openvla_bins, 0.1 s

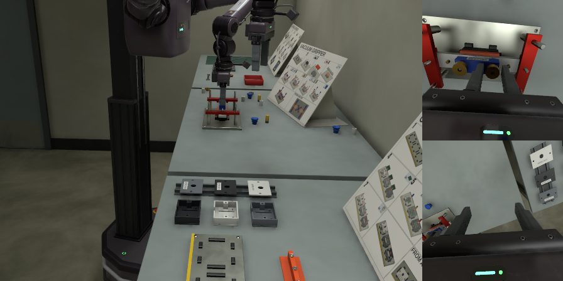R 142 -223 1246, -2 93 36, -37 33 -87, 79. L 45 -155 1674, -2 93 36, -3 36 -93, 31. Base. Camera 1390, 2 -93 -36

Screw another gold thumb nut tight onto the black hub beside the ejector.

128 128 128 128 128 128 183 128 128 127 129 88 113 73 128 128 128
